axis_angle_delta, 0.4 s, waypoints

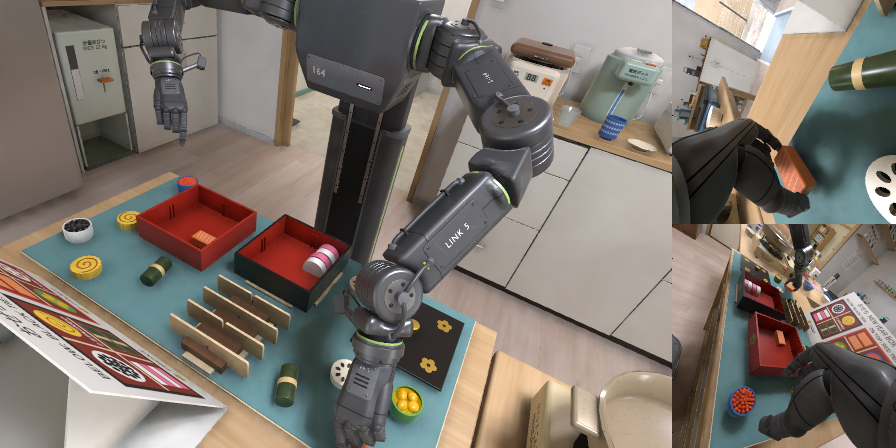R 351 -266 872, 0 0 -100, 60 80 0, 35, tips 13 7 104, 13 73 105, 5 37 62, -8 34 56, -18 33 50. L 641 365 758, -11 35 -93, -99 5 14, 36, tips 13 -6 105, 12 -72 106, 5 -37 59, -8 -34 52, -18 -33 47. Base. Camera 927 381 1281, -75 -31 -59, -48 86 17

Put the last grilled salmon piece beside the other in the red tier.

right position: 0.0 0.1 0.0; gripper: 3.5; thumb: 0.0 0.0 0.0; index: 0.0 0.0 0.0; middle: 0.0 0.0 -0.1; ring: 0.0 0.0 0.0; little: 0.0 0.0 0.0
left position: -3.5 -12.0 6.7; rotation: -0.01 0.00 -1.00 23.2; gripper: 2.1; thumb: 0.0 -0.3 0.0; index: 0.0 0.2 0.0; middle: 0.0 0.0 0.0; ring: 0.0 -0.1 -0.1; little: 0.0 0.0 0.1
base: 0.0 0.0 0.0
